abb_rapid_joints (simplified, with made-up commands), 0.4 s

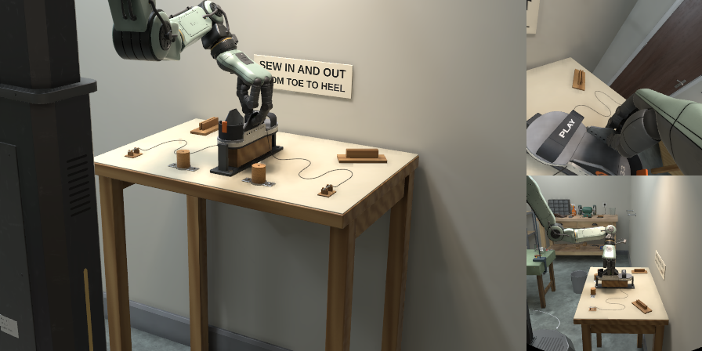R joints -17 17 77 -39 -105 98, 574 10 921, -3 -5 -100, 2 -100 5, 0, tips 18 47 148, 31 62 149, 7 64 149, -13 52 67. Torso joints 817. Base. Camera -889 -977 1380, 79 52 -33, 55 -83 1
MoveAbsJ [-16.6,17.4,77.1,-39.1,-104.8,98.1], v10, fine, tool0;
g_MoveTo 0.0;
Set_thumb [18.5,47.1,147.6];
Set_index [30.7,62.2,149.5];
Set_middle [7.0,63.8,149.2];
Set_ring [-13.2,51.6,67.2];
Set_torso [816.9];
Set_base [0.0,0.0,0.0];

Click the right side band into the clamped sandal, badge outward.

MoveAbsJ [-16.6,17.8,74.5,-38.7,-103.1,99.3], v30, fine, tool0;
Set_thumb [23.5,74.0,135.7];
Set_index [26.9,48.9,143.5];
Set_middle [7.0,51.7,142.1];
Set_ring [-13.2,51.6,67.1];
Set_torso [816.1];
